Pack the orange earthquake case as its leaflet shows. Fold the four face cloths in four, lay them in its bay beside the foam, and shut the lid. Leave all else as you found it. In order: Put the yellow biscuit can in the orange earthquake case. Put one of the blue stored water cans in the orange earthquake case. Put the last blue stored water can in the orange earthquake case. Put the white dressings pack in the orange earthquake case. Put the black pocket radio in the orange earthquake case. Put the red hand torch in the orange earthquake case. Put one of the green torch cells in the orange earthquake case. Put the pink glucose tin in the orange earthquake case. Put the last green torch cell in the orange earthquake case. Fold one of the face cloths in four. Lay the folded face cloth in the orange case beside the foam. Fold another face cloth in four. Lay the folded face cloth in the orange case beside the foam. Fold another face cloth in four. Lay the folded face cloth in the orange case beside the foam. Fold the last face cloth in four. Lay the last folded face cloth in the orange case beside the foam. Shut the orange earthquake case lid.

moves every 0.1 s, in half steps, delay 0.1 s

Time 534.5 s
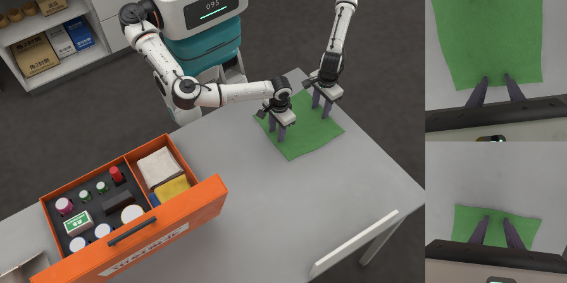C556 R535811460500600500449500586041e462731449 L578811485500600500449500586048e598715551

L500506500500500502493
hold
R500504500500500502504
hold
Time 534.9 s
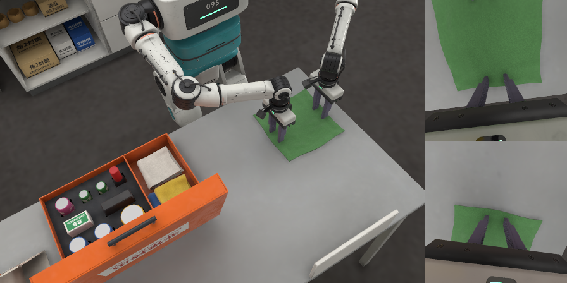C556 R535811460500600500449500586042e461731449 L578811484500600500449500586040e598715551

R500506500500500500493 L500506502500500500493
hold
L500506502500500500493
hold
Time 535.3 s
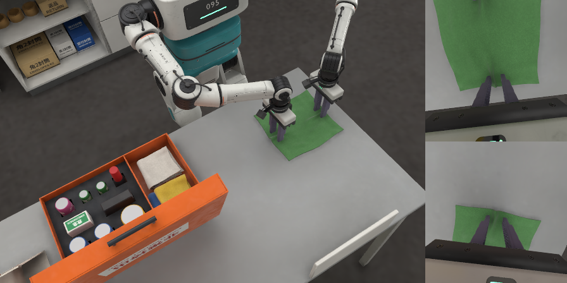C556 R535811460500600500449500586036e462731449 L578811484500600500449500586027e598715551

R498504499500500500493 L500506502502500500493
hold
R498506499500502502493 L500506502500500500495
hold
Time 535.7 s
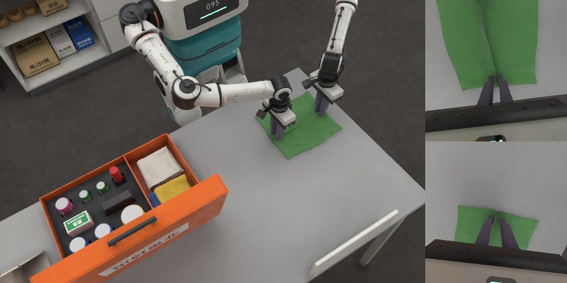C556 R535811460501600500449500586023e461731449 L578811484500600500449500586014e598715551

R498504499500500500493 L501506504502500501497
hold
R498506499500500502496 L501506504502498500497
Le500496498
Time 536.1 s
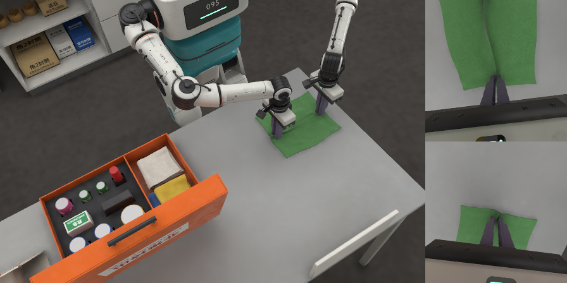C556 R535811460501600500449500586011e461731449 L578811484500600500449500586005e598715551

R498506499500500500497
R498506499500500500500
hold
L501506504500500500504
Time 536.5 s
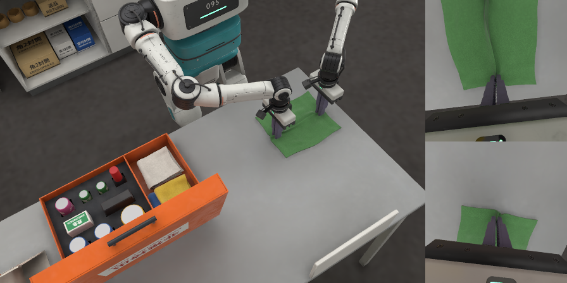C556 R535811460501600500449500586004e461731449 L578811484500600500449500586004e598714551

hold
R498506499499500502504
hold
hold
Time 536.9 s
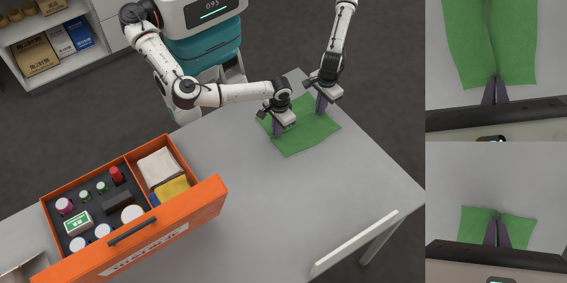C556 R535811460500600500449500586004e462731449 L578811484500600499449501586004e598714551

R498506499500500500500
hold
hold
hold
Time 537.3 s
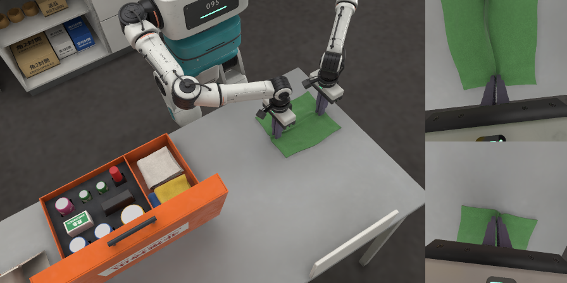C556 R535811460501600500449500586005e462731449 L578811484500600499449501586004e598714551

R498494499 L501494504
R500480498 L501480504
R501466498 L500464502
R501454498 L500454500
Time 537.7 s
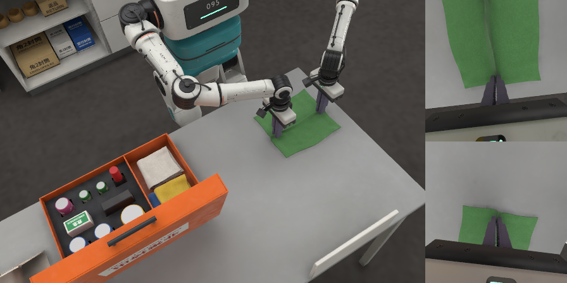C556 R535809460500600500449500586004e461730449 L578808485500600500449500586004e598714552

R501450496 L500450498
R501450496 L500450498
R501450496e501486496 L501452498e500474502
R503450495e503472495 L503452497
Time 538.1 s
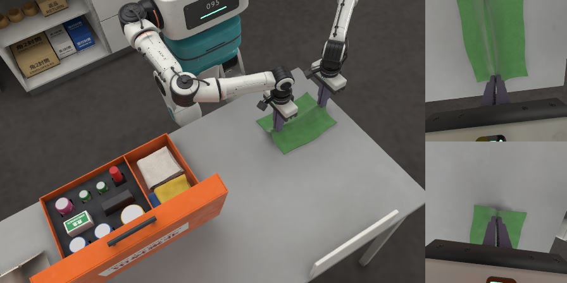C556 R536798459500600500449500586004e461725447 L578797484500600499449501586004e598710554

R503452495 L503450495
R503450495 L503450495
R501456496 L503456495
R503460495 L505462495
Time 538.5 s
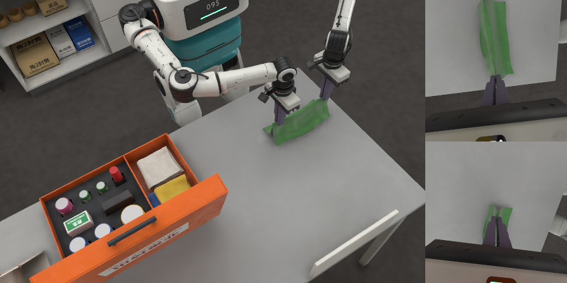C556 R536787458500600500449500586004e462719446 L579787483500600500449500586004e598705555

R503468495 L503468495
R501476498 L501476498
L502488500
R500498500
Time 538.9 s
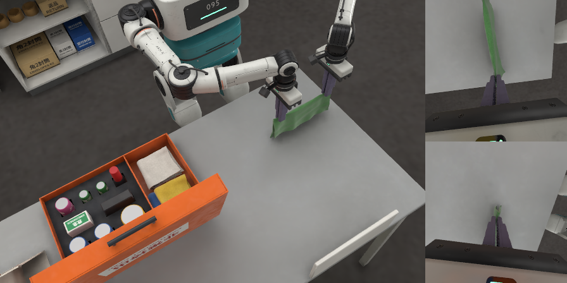C556 R537780457500600500449500586004e462715446 L580780483500600500449500586004e598702555

hold
hold
hold
hold
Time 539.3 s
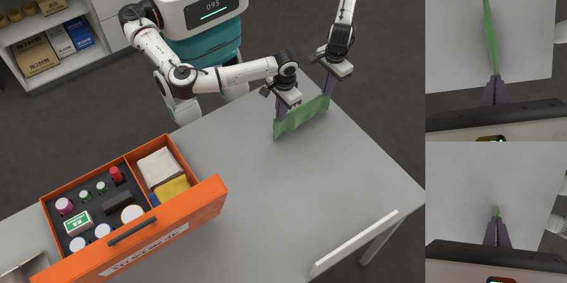C556 R537780457500600500449500586004e462715446 L580780483500600500449500586004e598702555

hold
hold
hold
hold
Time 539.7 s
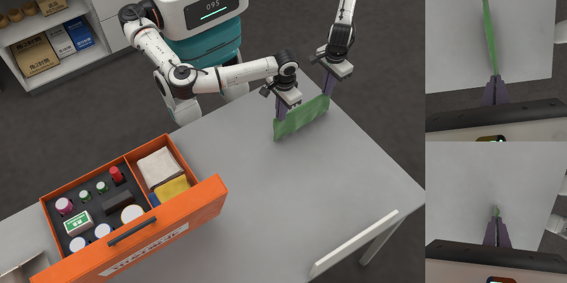C556 R537780457500600500449500586004e462715446 L580780483500600500449500586004e598702555

R500506500498500499500 L500506500497500497500
R500512500493500496500 L500512500493500496500
R499520502488500493500 L499520502488500493500
R496524507485500491500 L498526507485500491500
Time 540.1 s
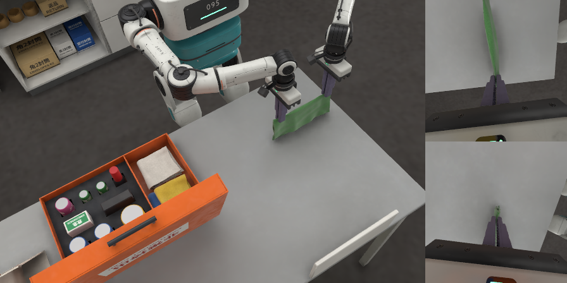C556 R537782457502600496449504586004e461715446 L580782483502600496449505586004e599703556

R489528515485500491500 L491528515485500491500
R487528522488500493500 L485528522488500493500
R484528527490500494500 L482530527490500494500
R483530529490500494500 L483530529490500494500e504508532
